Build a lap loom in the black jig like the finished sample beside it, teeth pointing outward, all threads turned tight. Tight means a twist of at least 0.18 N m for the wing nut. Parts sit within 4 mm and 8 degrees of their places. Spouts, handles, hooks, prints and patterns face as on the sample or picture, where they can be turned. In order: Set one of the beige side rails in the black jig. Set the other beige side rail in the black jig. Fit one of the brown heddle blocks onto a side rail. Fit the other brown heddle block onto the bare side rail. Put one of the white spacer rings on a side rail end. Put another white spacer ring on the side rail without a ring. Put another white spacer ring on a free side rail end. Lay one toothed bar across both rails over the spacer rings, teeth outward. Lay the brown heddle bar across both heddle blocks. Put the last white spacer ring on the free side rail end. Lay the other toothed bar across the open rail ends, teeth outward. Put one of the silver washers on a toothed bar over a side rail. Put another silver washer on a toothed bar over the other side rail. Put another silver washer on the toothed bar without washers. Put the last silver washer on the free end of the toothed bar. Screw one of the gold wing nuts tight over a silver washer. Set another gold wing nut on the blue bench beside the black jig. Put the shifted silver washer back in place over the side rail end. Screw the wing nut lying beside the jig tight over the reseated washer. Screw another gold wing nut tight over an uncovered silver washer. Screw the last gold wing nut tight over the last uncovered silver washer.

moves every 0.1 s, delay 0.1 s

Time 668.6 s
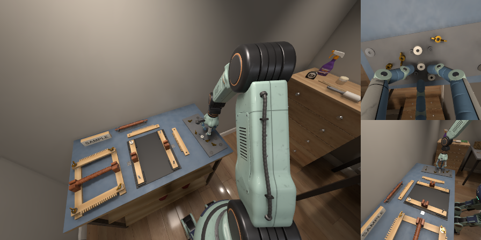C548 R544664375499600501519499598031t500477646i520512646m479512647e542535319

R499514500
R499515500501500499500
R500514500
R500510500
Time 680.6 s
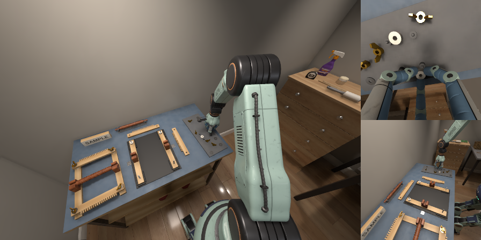C548 R550672384501600501529499596015t500485646i513507647m485508646e545544327

R500473500
R496468497
R489470492
R479475484
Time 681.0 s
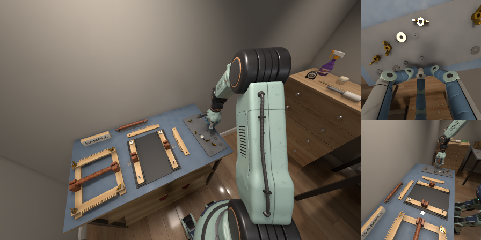C548 R549661384500600501529499596015t500485646i513507647m486508646e544538322

R469482476
R462488470
R459494468
R459497468
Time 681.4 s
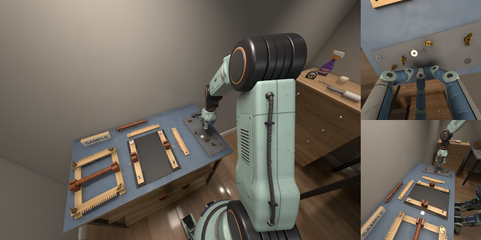C548 R537653374501600501529499596015t500485646i513507647m486508646e539529312

R459499468
R458500467
R458500467
R458500468
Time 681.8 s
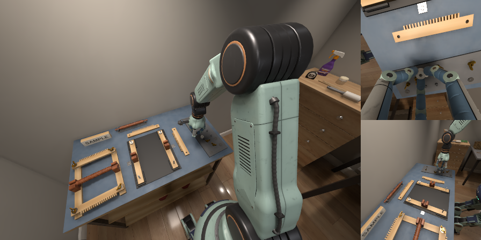C548 R519652360501600501529499596015t500485646i513507647m486508646e531524304

R459500468
R459500468i492494496
R459500468
R458500468
